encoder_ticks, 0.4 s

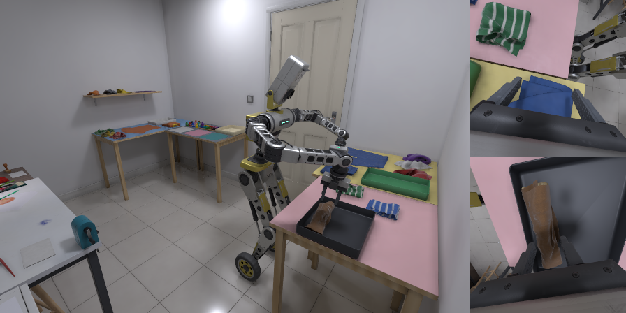R joints 80 40 -88 80 -92 91 -58, 488 -234 877, -14 -1 -99, 98 14 -14, 49. L joints 11 83 -32 109 110 -62 -79, 335 310 850, 1 -55 -84, -100 -2 0, 100. Torso joints 402. Base. Camera 762 -1213 1429, -61 71 -34, 76 65 -2
2961,2508,1041,2962,1003,3082,1387,49,2171,2994,1687,3291,3304,1338,1154,100,402,0,0,2048

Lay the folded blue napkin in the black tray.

2981,2518,1052,2990,1000,3085,1370,49,2171,2994,1687,3291,3304,1339,1154,100,402,0,0,2048
